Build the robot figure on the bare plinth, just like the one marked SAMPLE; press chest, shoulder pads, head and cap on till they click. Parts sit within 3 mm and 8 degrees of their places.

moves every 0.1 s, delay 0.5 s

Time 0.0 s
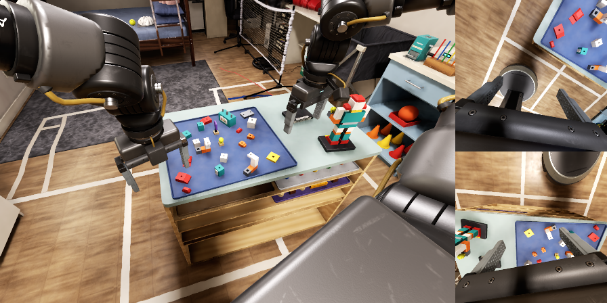C546 R552599368500600500417500444110e599509333 L460600322500600500583500556110e432499270

hold
R500498500 L500498500
R500492500e500493500 L500492500e500493500
R500485499e500485500 L500485500e500485500
R499477499e500478500 L500478499e500478500
R500473499e500475499 L499473499e500475498
R500472500e500475499 L500472499e500474498
R500474500e500475499 L500474500e500475499
R499477500e500477500 L500478500e500477500
R500478500e500477500 L499478500e500478500
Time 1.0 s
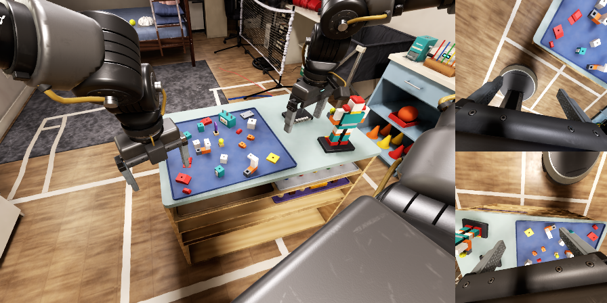C546 R552599367500600500417500444110e599508332 L460600322500600500583500556110e432498270

R500478500e500478500 L500478500e500478500
R500478500e500478500 L500478499e500478500
R500478500e500478500 L500479499e500479500
R500479499e500479500 L500479499e500479500
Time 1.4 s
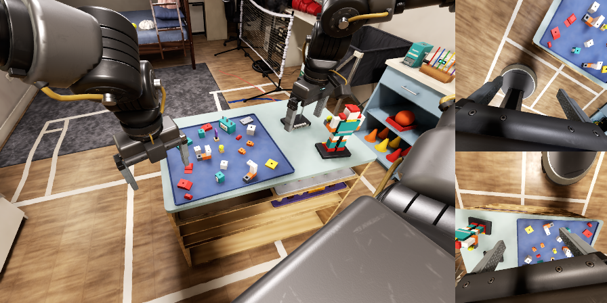C546 R552597368500600500417500444110e599507332 L461599322500600500583500556110e432497270

R499479500e500479500 L500479500e500479500
R499482500e500481502 L500482500e500481502
R500488500e500485503 L499488500e499485503
hold
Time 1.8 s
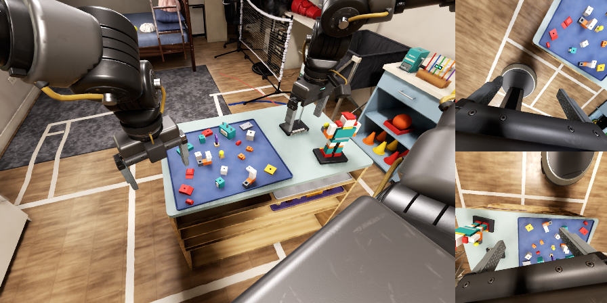C546 R552597368500600500417500444110e599507332 L460599322500600500583500556110e432497270

hold
hold
hold
hold
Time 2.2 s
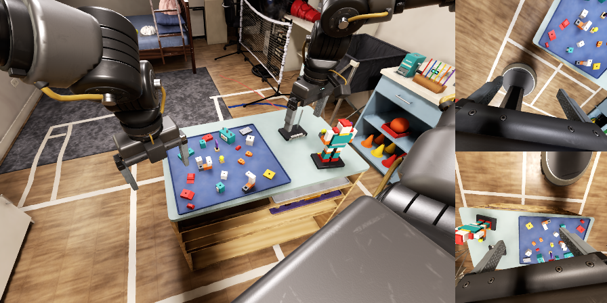C546 R552598368500600500417500444110e599508333 L461600322500600500583500556110e432498270

hold
Le495504502
Le489509505
L500500500e485514507
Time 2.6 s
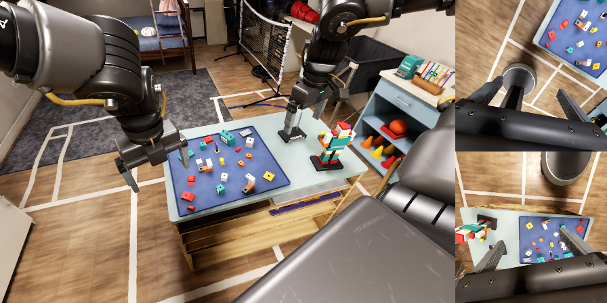C546 R552599368500600500417500444110e599509333 L460601322500600500583500556110e432500270

L500500500e485515508
Le489512506
hold
hold
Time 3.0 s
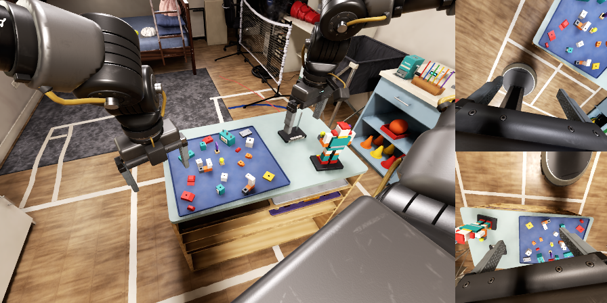C546 R552599368500600500417500444110e599509333 L460600322500600500583500556110e429501271

hold
B500500496
B500500486
B500500472
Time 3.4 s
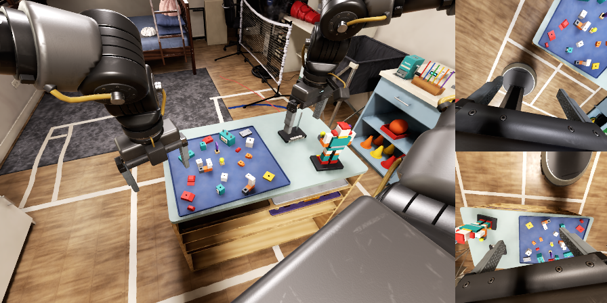C546 R552599368500600500417500444110e599509333 L460600322500600500583500556110e425506273

B500500458
R503500499 L503499500 B500500447
R503500499 B500500437
R502500499 L502500500 B500500429
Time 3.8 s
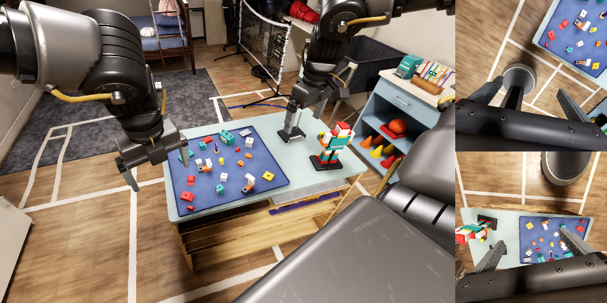C546 R552599368500600500417500444110e599509333 L461601322500600500583500556110e426505273

B500500422
R501499499 B500500420
B500500421
B500500424
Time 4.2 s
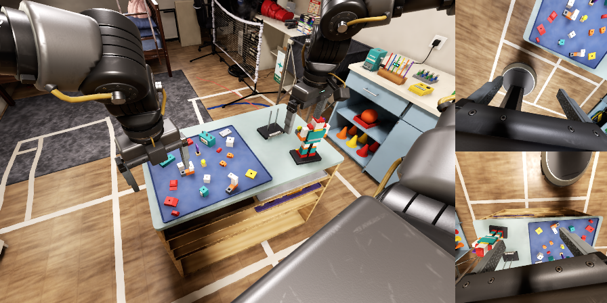C546 R552599367500600500417500444110e599509332 L461600322500600500583500556110e425505273

B500500430
B500500438
B500500449
R498499500 B500500461
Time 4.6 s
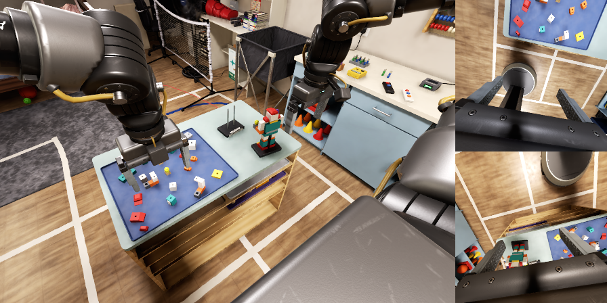C546 R552599367500600500417500444110e600509332 L461601322500600500583500556110e426506273

R497500500 B500500474
R497500500 L498500499 B500500488
R497500500 L497500499 B506500497
B518500501
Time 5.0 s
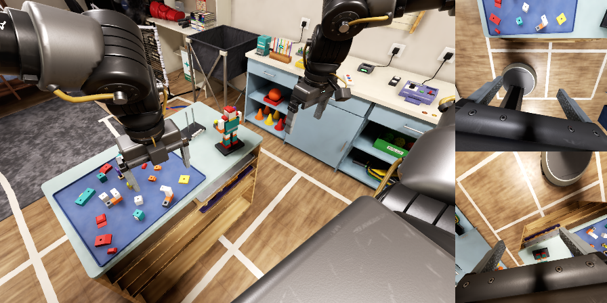C546 R552599367500600500417500444110e599509332 L461601322500600500583500556110e425506273

B532500501
B544500501
B554500500
B562500500
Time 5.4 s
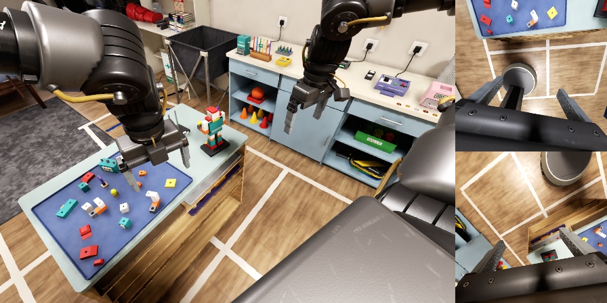C546 R552599368499600500417500444110e599509333 L460600322500600500583500556110e425506274

R499500501 L499500501 B564500500
B564500500
B560500499
B553500499
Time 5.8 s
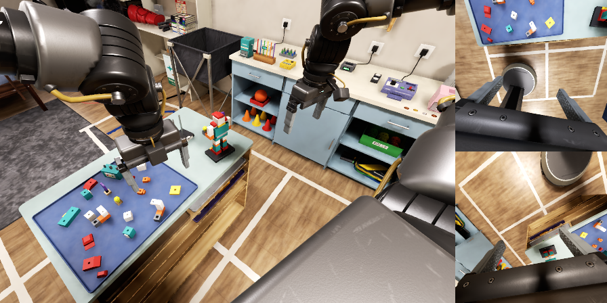C546 R552599368500600500417500444110e599509333 L460600322500600500583500556110e425505274

B544500500
B531500500
B516500500
B505500503
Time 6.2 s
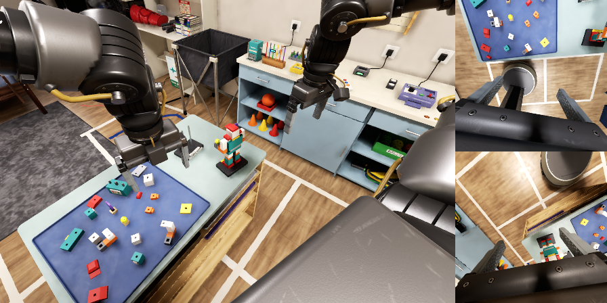C546 R552599367500600500417500444110e600509332 L461601322500600500583500556110e426505273

B500500511
B499500521
R498500500 B499500533
R496501503 B500500544
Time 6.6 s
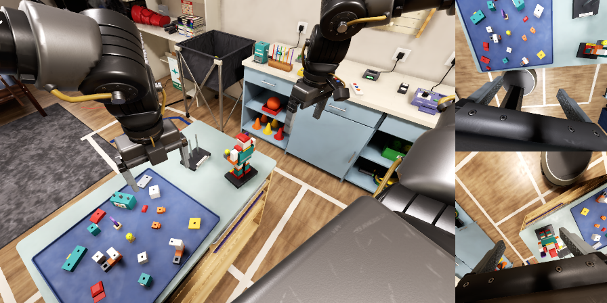C546 R552599367500600500417500444110e600509331 L461601321501600499583500556110e426505272

R496500502 L496501501 B500500553
B500500560
B500500568
R500499498 B500500574
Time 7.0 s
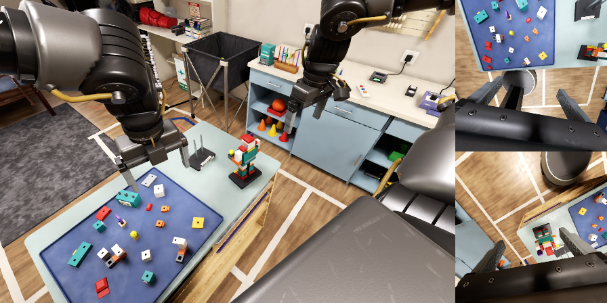C546 R552599368500600500417500444110e598509333 L460600322500600500583500556110e424505274

B500500578
R498500501 B500500581
B500500584
L499500499 B500500585
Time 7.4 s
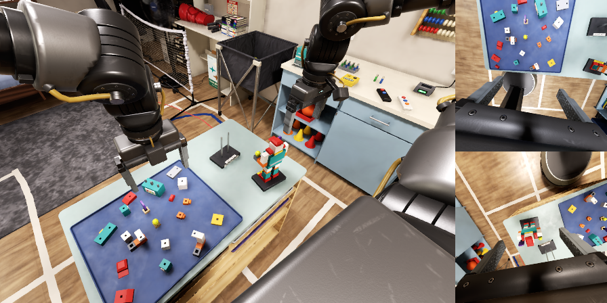C546 R551599368500600500417500444110e599509333 L460600322500600500583500556110e425505273

B500500582
B500500579
B500500575
B500500570
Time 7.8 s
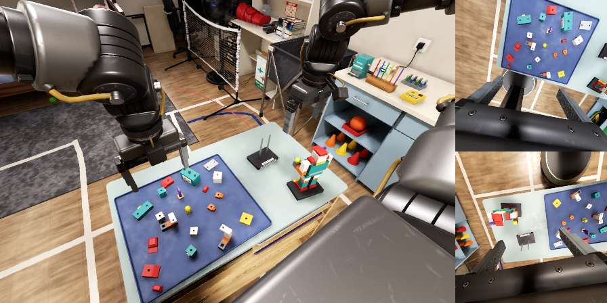C546 R551599368500600500417500444110e598509333 L460600321500600500583500556110e425505273

B500500563
B500500555
R501500499 B500500545
R502500499 L502499500 B500500536
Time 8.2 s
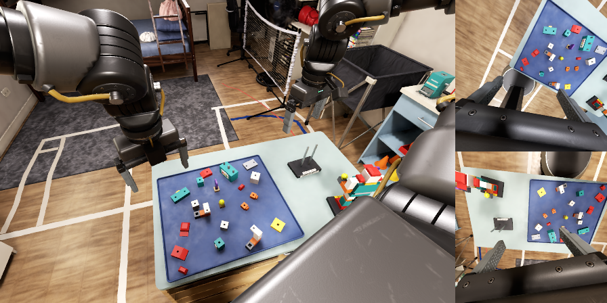C546 R551599368500600500417500444110e601509331 L460600321500600500583500556110e426505275

R502500499 B500500524
B500500513
R502500500 L502500500
hold
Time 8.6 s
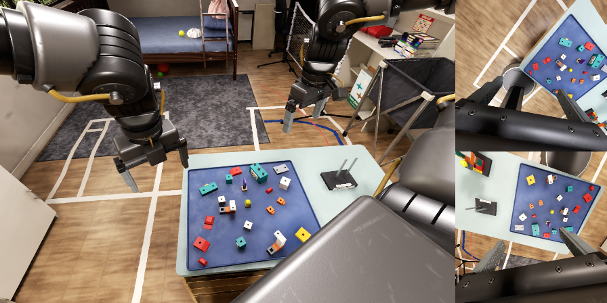C546 R551599368500600500417500444110e599509333 L460601321500600500583500556110e425505273

hold
R500500499
hold
hold
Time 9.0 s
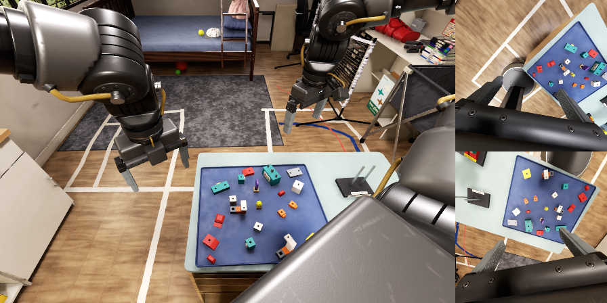C546 R552599368500600500417500444110e599509333 L460600322500600500583500556110e425505273

hold
hold
L491503492500498500500
L480506483500496500500
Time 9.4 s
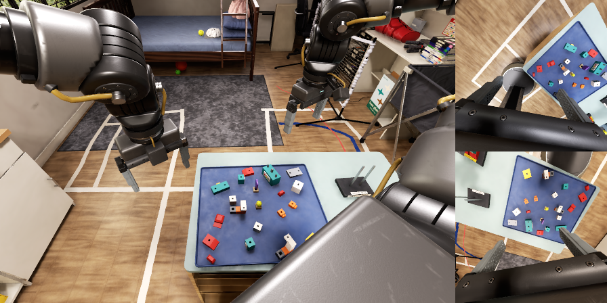C546 R552599368500600500417500444110e599509333 L460600322500600500583500556110e425505273

L466510471500494500500
L457513463500493500500
L451515458500491500500
L450516457500491500500
L450516456499491500500
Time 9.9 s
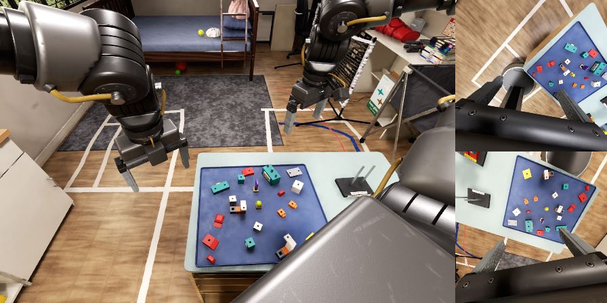C546 R552599367500600500417500444110e599509333 L458601320500600500582500557110e420505272

L450516456499491500500
L450516457500490500500e454506466
L450516457500491500500e457506463
L449516456499491500500
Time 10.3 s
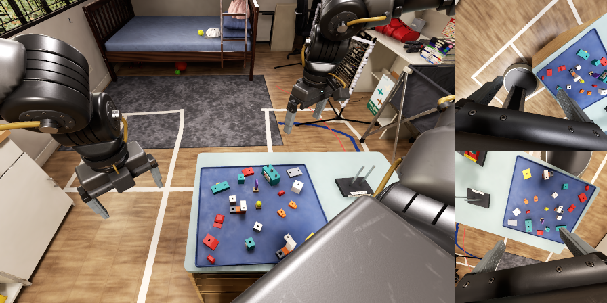C546 R552599368500600500417500444110e599509333 L441607305500600501575500566110e401506264

L450516456499491500500e452521456
L450516456500490500500e450530450
L451516457500491500500e453534445
L453515459500491501500e460534443
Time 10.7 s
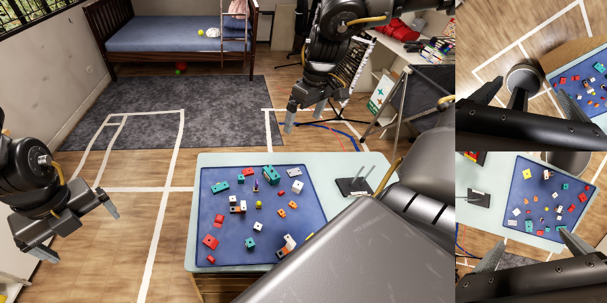C546 R552599368500600500417500444110e599509333 L421613288500600501566499575110e381508250

L459514464499492501500e469532448
L468511472499494501500e480522458
L476508480500496500500
L487503490
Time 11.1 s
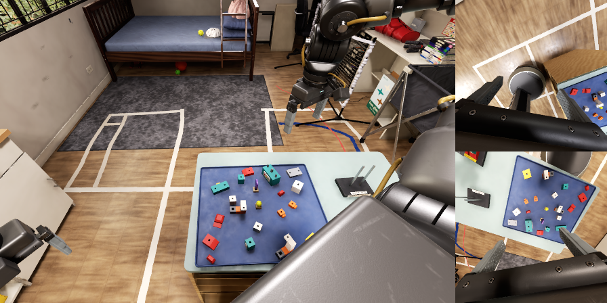C546 R552599368500600500417500444110e599509333 L400620270501600501556499583110e361519230

hold
L500500500
hold
hold
